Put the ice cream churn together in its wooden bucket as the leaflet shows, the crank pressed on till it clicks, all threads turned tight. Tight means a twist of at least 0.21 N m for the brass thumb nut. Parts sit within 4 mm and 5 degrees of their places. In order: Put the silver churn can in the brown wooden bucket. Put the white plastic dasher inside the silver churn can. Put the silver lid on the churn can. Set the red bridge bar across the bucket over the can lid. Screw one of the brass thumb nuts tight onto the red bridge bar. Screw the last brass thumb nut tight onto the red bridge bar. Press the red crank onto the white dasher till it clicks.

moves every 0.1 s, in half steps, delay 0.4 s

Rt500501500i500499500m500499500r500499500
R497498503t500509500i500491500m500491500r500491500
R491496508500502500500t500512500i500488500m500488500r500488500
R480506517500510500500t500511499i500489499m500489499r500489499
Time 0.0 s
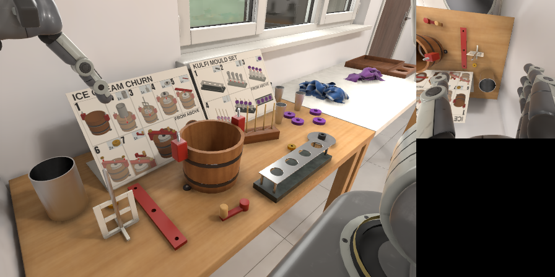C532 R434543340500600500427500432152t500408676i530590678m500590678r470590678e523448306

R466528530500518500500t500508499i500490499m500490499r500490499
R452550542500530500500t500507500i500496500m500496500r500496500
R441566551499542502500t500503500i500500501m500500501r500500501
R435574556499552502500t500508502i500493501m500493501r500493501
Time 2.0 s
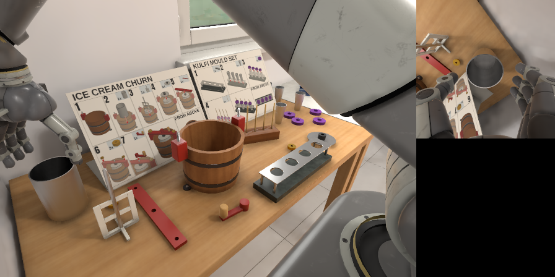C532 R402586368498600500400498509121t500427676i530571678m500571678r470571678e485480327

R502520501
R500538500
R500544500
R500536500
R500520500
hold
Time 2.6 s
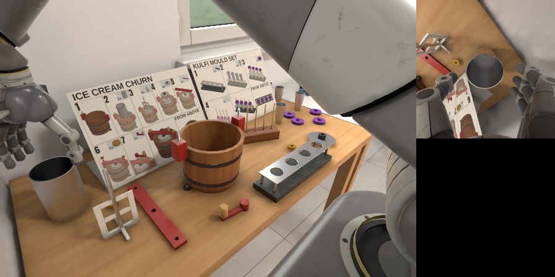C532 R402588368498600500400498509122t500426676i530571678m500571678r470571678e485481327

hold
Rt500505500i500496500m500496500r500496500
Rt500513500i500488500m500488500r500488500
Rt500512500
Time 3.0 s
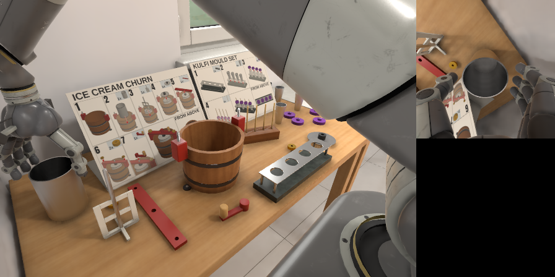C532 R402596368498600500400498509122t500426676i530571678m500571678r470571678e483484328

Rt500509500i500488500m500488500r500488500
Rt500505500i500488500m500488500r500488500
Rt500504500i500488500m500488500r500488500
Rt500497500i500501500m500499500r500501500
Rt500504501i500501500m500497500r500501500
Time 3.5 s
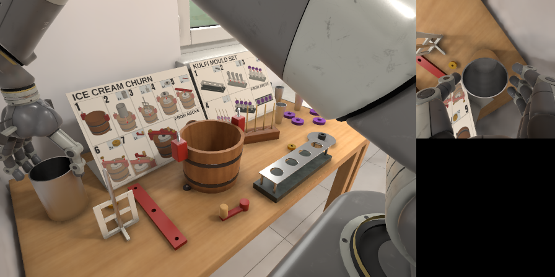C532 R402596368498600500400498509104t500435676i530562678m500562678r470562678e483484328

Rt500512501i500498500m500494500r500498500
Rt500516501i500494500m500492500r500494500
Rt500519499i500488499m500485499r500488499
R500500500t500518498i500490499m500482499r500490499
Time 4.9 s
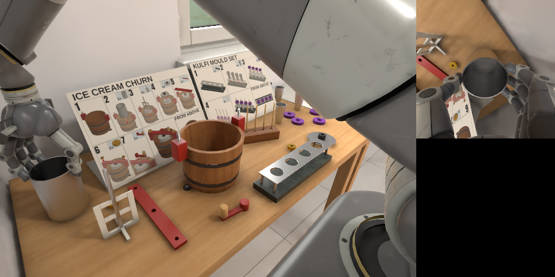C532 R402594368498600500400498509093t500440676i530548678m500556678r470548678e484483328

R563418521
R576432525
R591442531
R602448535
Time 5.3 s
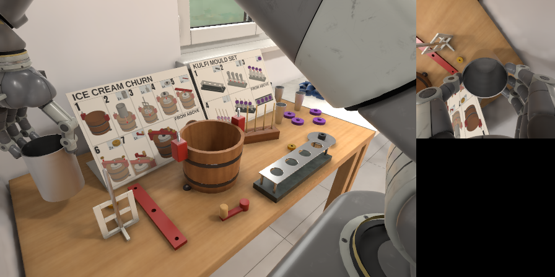C532 R405576369498600500400498509093t500440676i530548678m500556678r470548678e490475326

R608450536
R608452538
R608452538
R608452538
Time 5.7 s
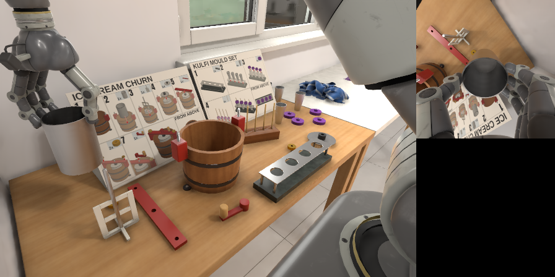C532 R421561374497600500400497509093t500440676i530548678m500556678r470547678e503463324

R608454536
R608460536
R604468535
R600478534
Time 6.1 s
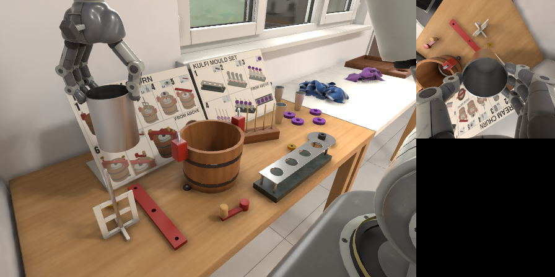C532 R445550383497600500400497509093t500440676i530548678m500556678r470547678e518454320

R591490531
R581502528
R576516527
R570530525
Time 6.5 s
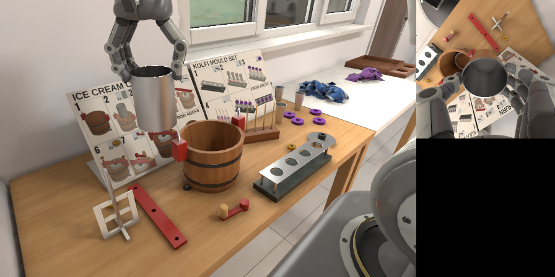C532 R468542391497600500400497509093t500440676i530548678m500556678r470547678e530448316

R561544520
R547556516501500498500
R534566512
R525576507
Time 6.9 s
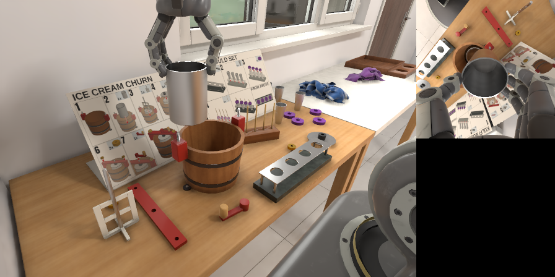C532 R487542397498600500400498509093t500440676i530548678m500556678r470547678e536447314

R515586505
R508592502
R502586501
R502574501
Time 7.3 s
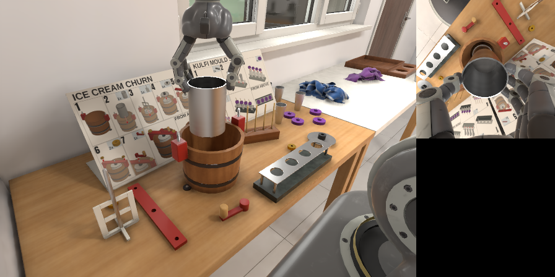C532 R498555401498600500400498509093t500440676i530548678m500556678r470547678e537448318

R500554500
R501538498
R501520498
R500506500
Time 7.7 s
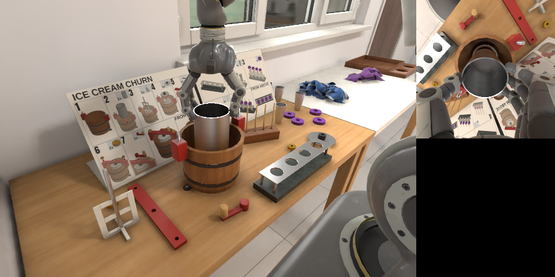C532 R500575402499600500400499509093t500440676i530548678m500556678r470547678e533451326

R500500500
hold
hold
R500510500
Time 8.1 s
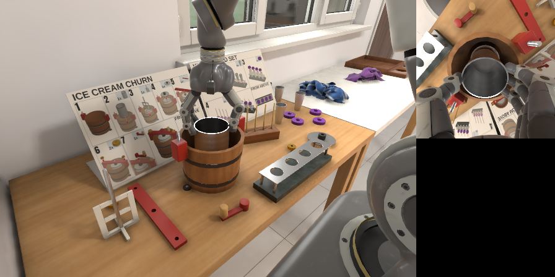C532 R500584402499600500400499509093t500440676i530548678m500556678r470547678e532454330

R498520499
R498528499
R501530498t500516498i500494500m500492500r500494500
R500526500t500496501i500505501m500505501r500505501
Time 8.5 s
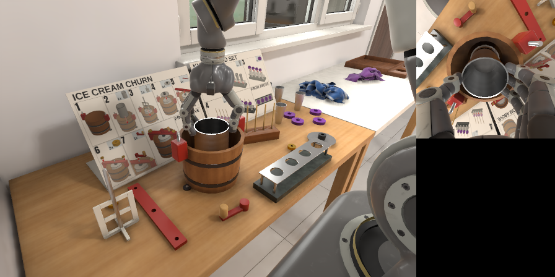C532 R500585402498600500400498509093t500440676i530548678m500556678r470547678e531454330

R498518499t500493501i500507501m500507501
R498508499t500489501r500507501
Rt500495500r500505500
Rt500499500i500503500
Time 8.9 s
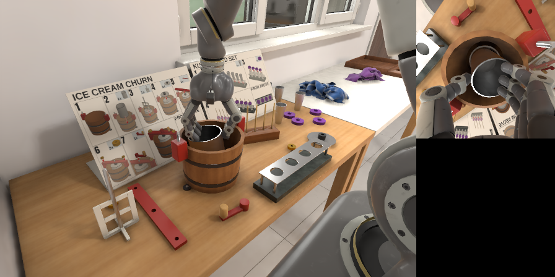C532 R500591402499600500400499509056t500459675i530540677m500539677r470539677e530456333

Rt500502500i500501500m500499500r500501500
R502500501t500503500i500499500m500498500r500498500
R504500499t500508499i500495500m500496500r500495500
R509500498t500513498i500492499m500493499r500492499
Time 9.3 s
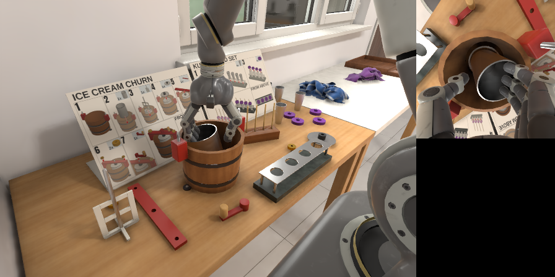C532 R500592402498600500400498509072t500450676i530546678m500546678r470546678e530457334

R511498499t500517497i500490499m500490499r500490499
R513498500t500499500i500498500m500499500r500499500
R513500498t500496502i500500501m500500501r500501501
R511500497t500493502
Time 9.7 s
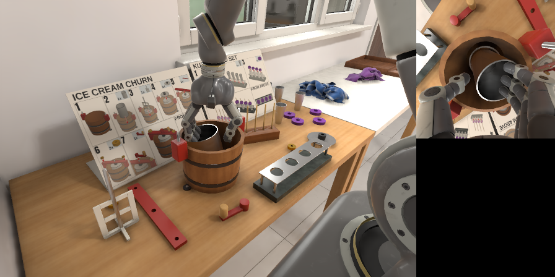C532 R500592402498600500400498509065t500455676i530544678m500544678r470544678e530457334

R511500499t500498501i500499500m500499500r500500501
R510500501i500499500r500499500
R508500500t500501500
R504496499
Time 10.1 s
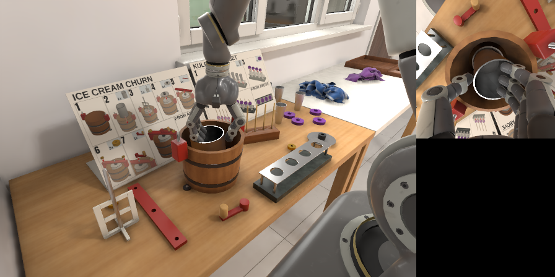C532 R503592401498600500400498509057t500459676i530539678m500540678r470539678e531456334

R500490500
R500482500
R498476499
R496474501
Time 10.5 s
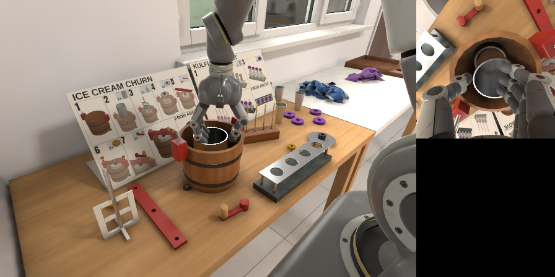C532 R505592401498600500400498509057t500458676i530538678m500539678r470538678e532456334

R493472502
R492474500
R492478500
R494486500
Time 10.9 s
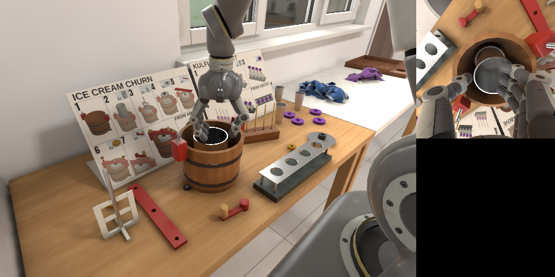C532 R505588401498600500400498509057t500459676i530538678m500539678r470538678e533454331

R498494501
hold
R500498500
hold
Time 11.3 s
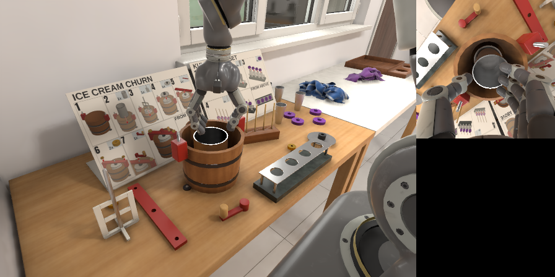C532 R503583401498600500400498509057t500459676i530538678m500539678r470538678e533453329

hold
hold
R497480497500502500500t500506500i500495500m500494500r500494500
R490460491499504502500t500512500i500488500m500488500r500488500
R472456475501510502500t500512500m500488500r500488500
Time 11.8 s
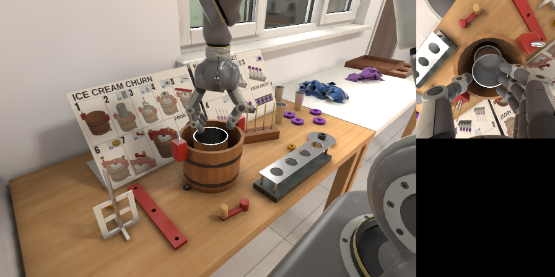C532 R503582401498600500400498509057t500459676i530538678m500539678r470538678e533453329

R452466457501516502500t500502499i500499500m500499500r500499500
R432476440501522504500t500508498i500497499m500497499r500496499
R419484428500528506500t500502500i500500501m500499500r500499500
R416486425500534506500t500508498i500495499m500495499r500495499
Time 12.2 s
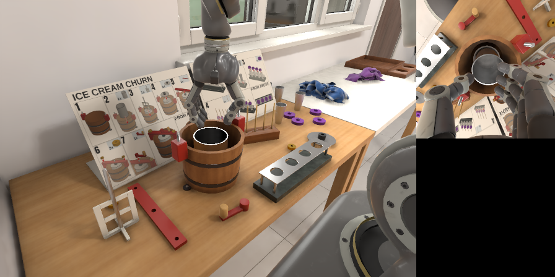C532 R501576400498600500401497512043t500465676i530531678m500531678r470531678e534451326

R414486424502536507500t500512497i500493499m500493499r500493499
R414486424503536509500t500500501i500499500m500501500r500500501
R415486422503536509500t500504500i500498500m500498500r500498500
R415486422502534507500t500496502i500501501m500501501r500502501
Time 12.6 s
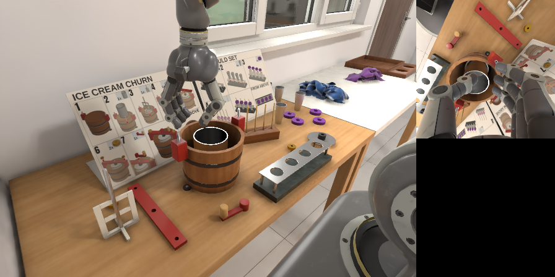C532 R486572386494600502405494530033t500471675i530528678m500528678r470527678e534448316

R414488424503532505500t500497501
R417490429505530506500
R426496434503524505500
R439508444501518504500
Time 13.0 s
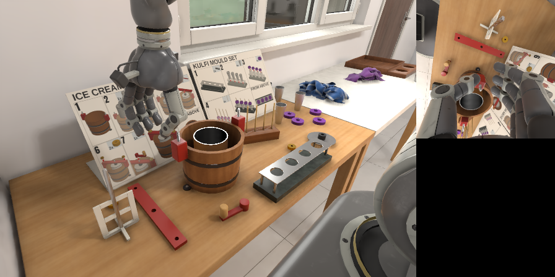C532 R467568369490599507417488555025t500476675i530525677m500525677r470524678e532445307

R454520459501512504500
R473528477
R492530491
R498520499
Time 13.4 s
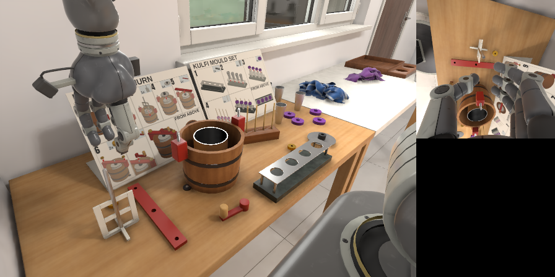C532 R450567354489599512430484570028t500474676i530525678m500525678r470524678e529445302

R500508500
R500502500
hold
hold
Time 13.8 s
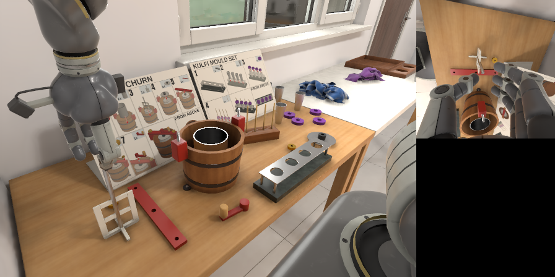C532 R445573350488598513433483572028t500473676i530525678m500525678r470524678e524447303

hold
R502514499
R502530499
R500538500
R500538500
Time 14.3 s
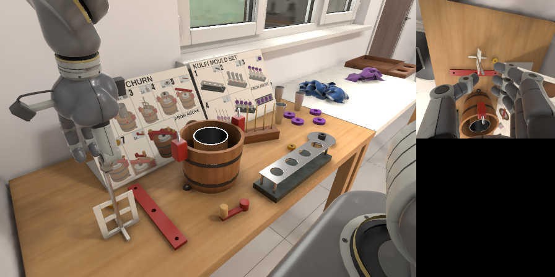C532 R444574350488598513433482572028t500473676i530525678m500525678r470524678e523447303

R502532501
R502524501
R500514500
hold
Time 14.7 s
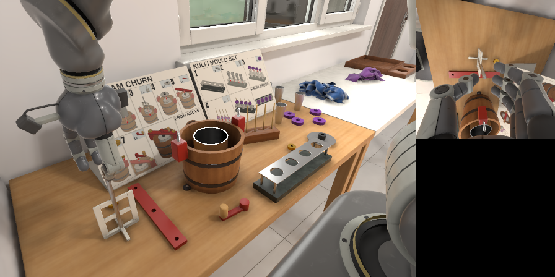C532 R445580350488598513433483572028t500473676i530525678m500525678r470524678e521448305

hold
Rt500504500i500496500m500496500r500495500
Ri500495500m500495500
Rt500504500i500495500m500495500r500494500
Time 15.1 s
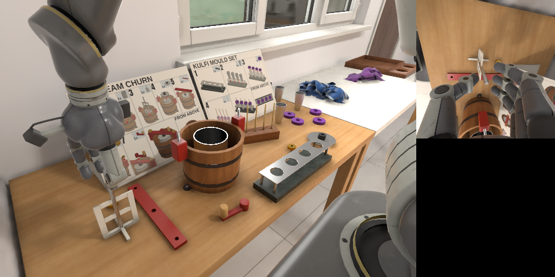C532 R445585350488598513433483572028t500473676i530525678m500525678r470524678e518450307

Rt500504500i500495500m500495500r500494500
Rt500504500i500495500m500495500r500495500
Rt500504500i500495500m500495500r500494500
Rt500504500i500495500m500495500r500494500
Rt500504500i500495500m500495500r500494500
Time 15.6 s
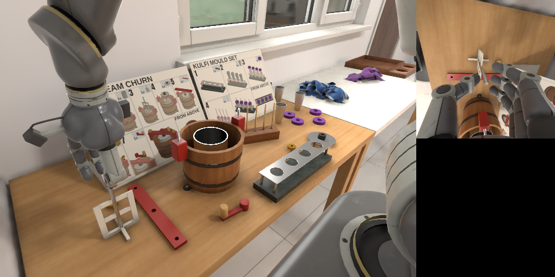C532 R445585350488598513433482572021t500477676i530521678m500521678r470520678e518450307

Rt500504500i500495500m500495500r500494500
Rt500504501i500495500m500495500r500495500
Rt500499500i500495500m500500499
Rt500501499i500499500m500498499r500499499
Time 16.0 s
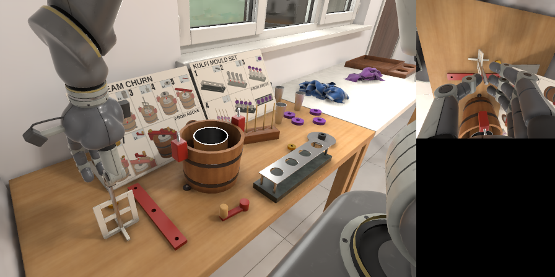C532 R445585350488598513433482572011t500481676i530515678m500515678r470513678e518450307

Rt500504498i500499499m500496498r500498499
Rt500508497i500498498m500494498r500497498
Rt500509497m500493498
Rr500497499
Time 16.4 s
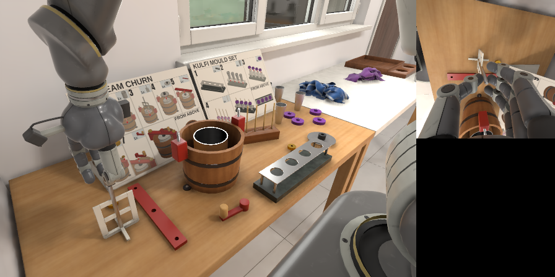C532 R445584350488598513433482572007t500483676i530510678m500513679r470507679e518450307

hold
Ri500499500m500492497
Rm500491497
R500496500
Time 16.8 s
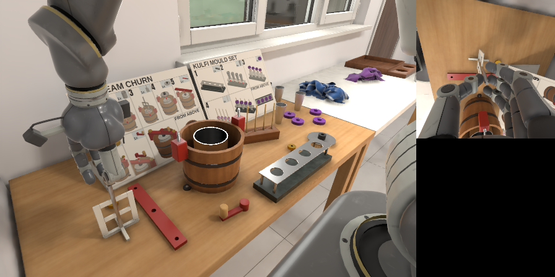C532 R445585350488598513433482572006t500485675i530508677m500514679r470505677e517450307

R502478501
R500458500
R500436500
R501420498
R500402500
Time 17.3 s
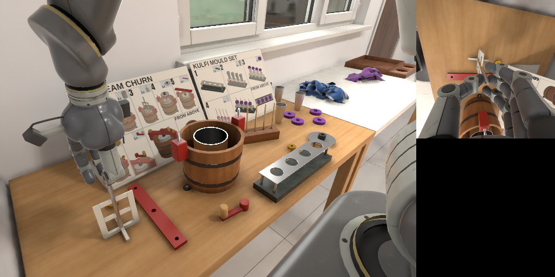C532 R445584350488598513433483572005t500485675i530507676m500514679r470503676e518450307

R502392501
R502390501
R501394502501498498500
R505404506
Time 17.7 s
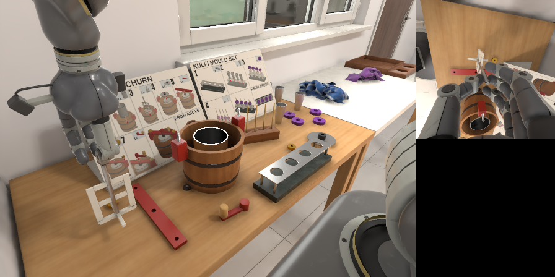C532 R445569349487598513433482572005t500485675i530506676m500514679r470503676e525446302

R511416512
R521430521
R531444530498498499500
R542456540
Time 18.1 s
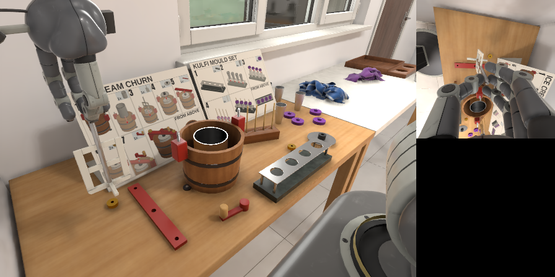C532 R445545350487598513432482571005t500485675i530506676m500514679r470503676e535443297

R555470552500498500500
R565486561
R572498567
R578504573501498498500
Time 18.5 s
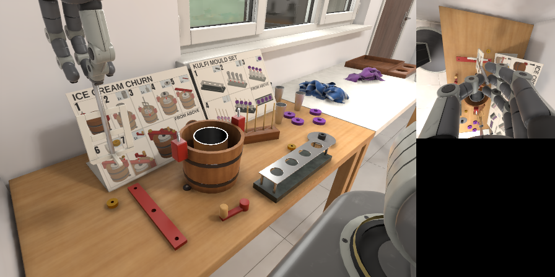C532 R451531355487598512432482571005t500485675i530506676m500514679r470503676e540442294

R583504577
R585504578
R583506577500498500500
R582508576
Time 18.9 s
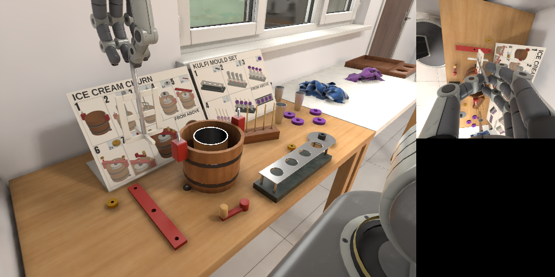C532 R465528369487598512431482570005t500485675i530506676m500514679r470503676e544442293

R576510573
R567518564
R555528552
R541542537
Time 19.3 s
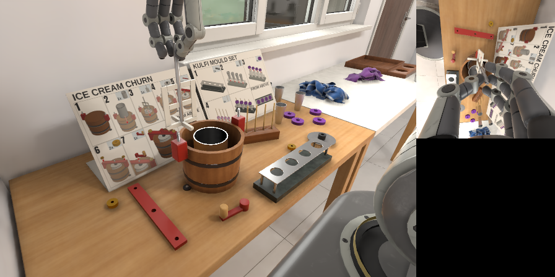C532 R484529386487598512430482569005t500485675i530506676m500514679r470503676e545442295

R527548523
R514544510
R505532504
R502520501
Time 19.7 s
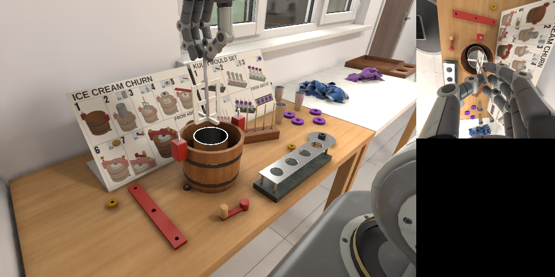C532 R498534399487598512430482569005t500485675i530506676m500514679r470503676e543443301

hold
R498500499
R498500499
hold
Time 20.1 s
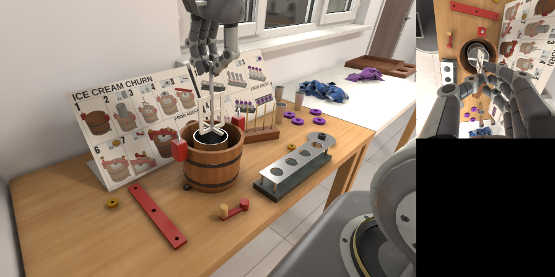C532 R500543401487598512430482569005t500485675i530506676m500514679r470503676e542443305

hold
Rt500506498m500490496
hold
R501500498
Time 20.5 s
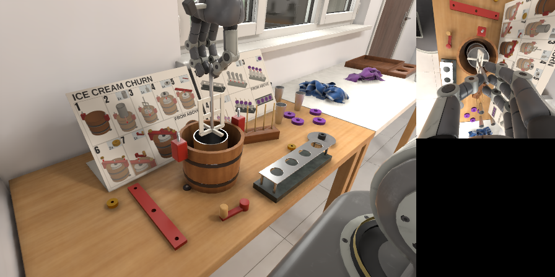C532 R500544401487598512430482569005t500485675i530506676m500514679r470503676e541444305

R502512499503498503500
R502528499505496504500
R502544499
R500556500
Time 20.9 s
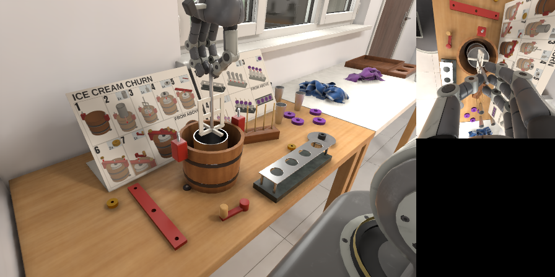C532 R500544401487598512430482569005t500485676i530506676m500514679r470503676e541444305

R498570501
R500580500
R501580498
R501574498
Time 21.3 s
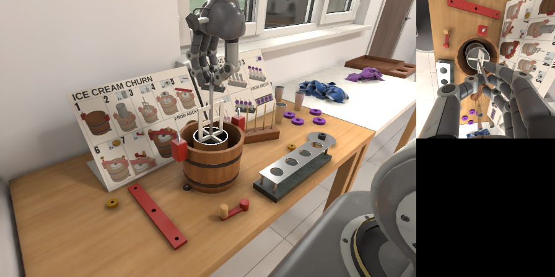C532 R500551401485598514429480567005t500485676i530506676m500514679r470503676e541444306

R500564500
R500554500
R501540498
R501528498
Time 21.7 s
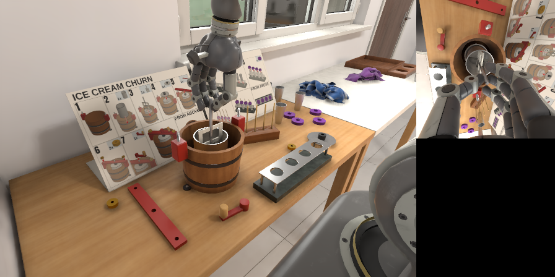C532 R500569401486598514429480567005t500485676i530506676m500514679r470503676e537446313

R502514501
hold
hold
hold
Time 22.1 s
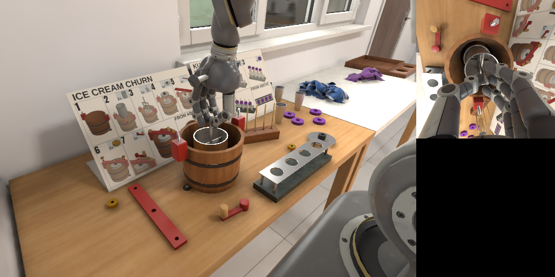C532 R500580401485598514429480567005t500485676i530506676m500514679r470503676e533449319

R501482498
R501462498
R500450500
R500450500
R499452502
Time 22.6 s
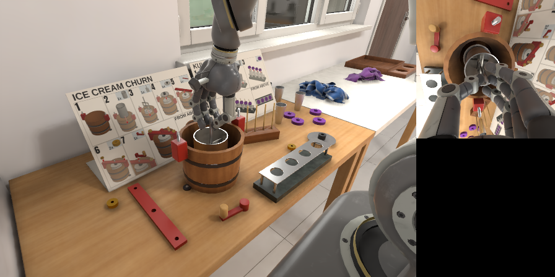C532 R500581401485598514429480567005t500485675i530506676m500514679r470503676e533449320

R498450499
R500450500
R500450500
R500452500
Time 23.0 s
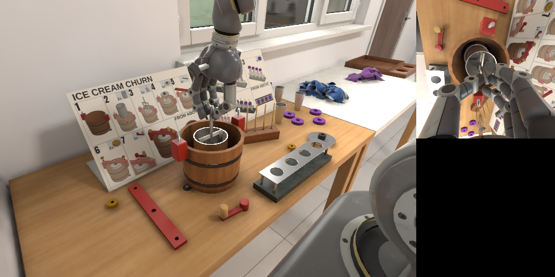C532 R501572401485598514429479567005t500485676i530506676m500514679r470503676e536447315

R500452500
R500452500
R500452500
R500458500
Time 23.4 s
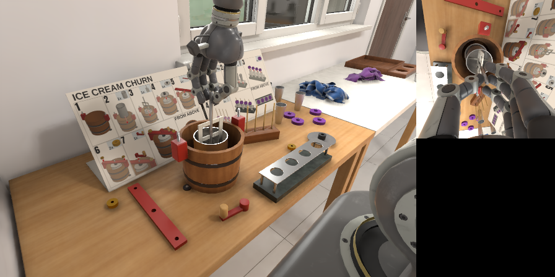C532 R500561401485598514429479567005t500485676i530506676m500514679r470503676e539445310

R500470500
R499482502
R499492502
R500496500
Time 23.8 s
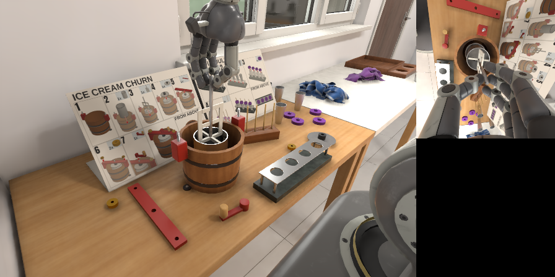C532 R500550401485598514429479567005t500485676i530506676m500514679r470503676e541444306

hold
hold
hold
hold
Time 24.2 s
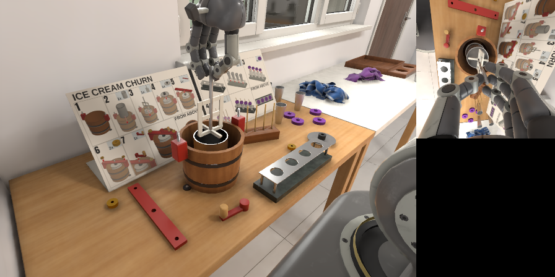C532 R500545401485598514429480567005t500485676i530506676m500514679r470503676e542443304

hold
hold
R498512499498500499500
R498528501496500499500
